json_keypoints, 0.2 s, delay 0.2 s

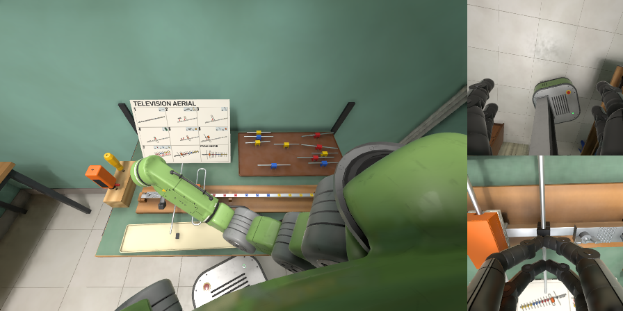R 474 49 78, 22 -9 -97, 41 91 1, 0, tips 18 -7 146, 18 4 146, -18 5 146, -18 -5 146. L 17 541 134, 0 0 -100, 96 -28 0, 126, tips 18 74 147, 18 -74 147, -18 -74 147, -18 74 147. Base. Head -25 55. Camera 93 -30 757, 52 -24 -82, -42 -91 0
{"right": {"points": [447.0, 60.2, 194.2, 469.4, 40.2, 77.5, 477.7, 58.4, 77.7], "thumb": [18.2, -6.5, 145.6], "index": [18.4, 3.5, 145.6], "middle": [-18.4, 5.3, 146.3], "ring": [-18.4, -4.8, 146.1]}, "left": {"points": [16.7, 540.2, 254.4, 87.0, 520.1, 134.5, -53.2, 561.2, 134.4], "thumb": [18.4, 74.0, 146.6], "index": [18.4, -74.1, 146.5], "middle": [-18.4, -74.1, 146.5], "ring": [-18.4, 74.1, 146.5]}, "base": [0.0, 0.0, 0.000], "head": [-0.436, 0.961]}

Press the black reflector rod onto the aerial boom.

{"right": {"points": [448.5, 60.3, 193.2, 471.2, 40.1, 76.7, 479.5, 58.3, 76.9], "thumb": [18.4, 10.2, 137.4], "index": [18.4, -19.9, 132.3], "middle": [-18.4, -18.6, 132.7], "ring": [-18.4, 19.3, 131.9]}, "left": {"points": [19.9, 541.1, 254.1, 89.9, 520.9, 134.0, -50.3, 562.0, 134.2]}, "base": [0.1, 0.0, 0.000]}
